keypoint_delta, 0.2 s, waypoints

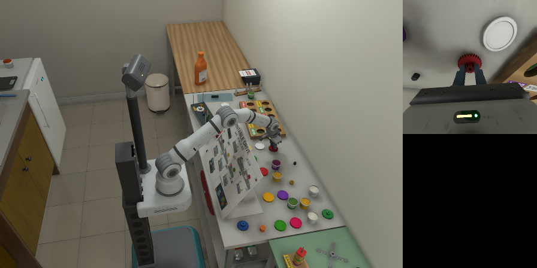R 487 1427 1461, 23 96 14, -50 0 87, 21. Base. Camera 1462, 1 67 74, 100 -1 0

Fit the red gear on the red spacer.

R485464519498499504503499497 B500500500
